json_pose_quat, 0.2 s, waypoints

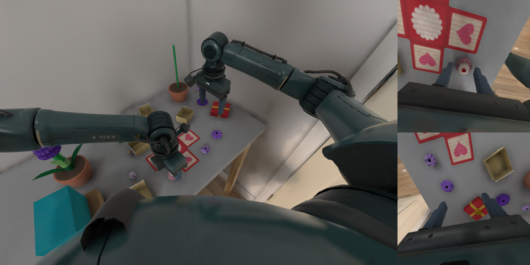R 512 -250 875, 0 -2 -100, 94 35 0, 80. L 359 -44 788, -1 0 -100, -94 -35 1, 47. Base. Camera 101 -29 1273, 60 -25 -77, -38 -92 0
{"right": {"position": [0.512, -0.250, 0.875], "rotation": [0.006, 0.568, 0.823, -0.006], "gripper": 0.080}, "left": {"position": [0.359, -0.044, 0.788], "rotation": [0.004, 0.822, -0.569, -0.001], "gripper": 0.047}, "base": [0.000, 0.000, 0.000]}

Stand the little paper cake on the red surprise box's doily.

{"left": {"position": [0.358, -0.043, 0.777], "rotation": [0.004, 0.822, -0.569, -0.002], "gripper": 0.044}}
